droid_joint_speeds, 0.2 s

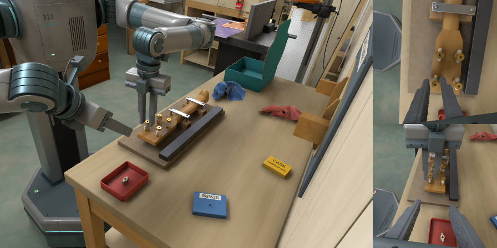R joints 81 49 -73 96 -59 72 -54, 607 -140 173, -10 71 -70, 99 13 0, 60. L joints 88 18 -83 102 -91 96 -165, 561 9 103, 0 0 -100, 93 36 0, 22. Torso joints 681. Base. Camera 1084 -479 581, -50 67 -56, 76 65 10

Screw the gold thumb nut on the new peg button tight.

[0.00, 0.00, 0.00, 0.00, 0.00, 0.00, 0.00, 0.53, -0.01, -0.01, 0.01, -0.01, 0.00, 0.01, 1.40, 0.83, 0.000, 0.000, 0.000, 0.00]
